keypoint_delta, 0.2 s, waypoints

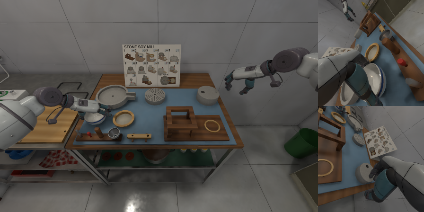R 415 448 560, 16 97 20, -77 -1 64, 46, tips 22 25 153, 30 91 155, 6 92 155. L -355 577 485, -7 94 33, -97 1 -23, 119, tips 22 19 149, 29 -126 155, 6 -116 154. Base. Head 0 46. Camera 633, 0 72 70, 100 0 0

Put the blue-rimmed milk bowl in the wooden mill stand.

R500500500t500499500i500501500m500501500 L500500500504500501496500499t500500500i500497499m500506500 B500500500
